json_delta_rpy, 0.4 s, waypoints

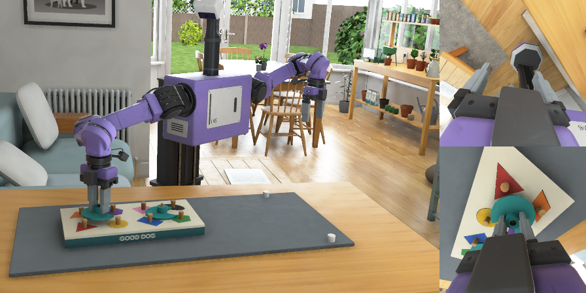R 273 -693 82, 0 0 -100, -97 -23 0, 29. L 350 280 228, 0 0 -100, 0 -100 0, 94. Base. Camera 1431 -1552 658, -62 74 -26, 75 66 5

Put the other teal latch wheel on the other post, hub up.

{"right": {"position": {"x": 0.2, "y": -0.1, "z": -15.9}, "grip": 0.00}, "left": {"position": {"x": 0.1, "y": 0.2, "z": -0.1}}}
